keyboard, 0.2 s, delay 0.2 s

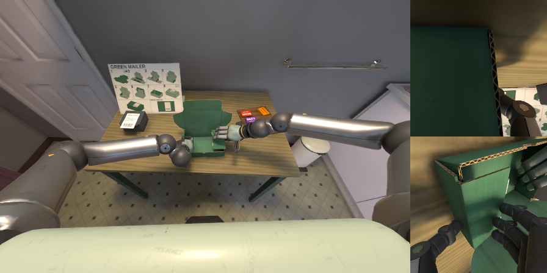R 86 588 430, -58 74 35, -80 -60 -6, 46, tips 0 -35 145, 23 39 146, 0 29 147, -23 27 147. L -114 622 425, -9 65 75, -99 -9 -5, 3, tips 0 11 143, 23 -11 146, 0 -10 146, -23 -9 145. Base. Camera 1458, 0 80 59, 100 0 0

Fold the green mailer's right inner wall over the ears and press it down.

R> f5 i5 e4 l3 x10 thumb 0 2 0 index 0 -2 0 middle 0 -1 0 ring 0 -2 0 L> x3
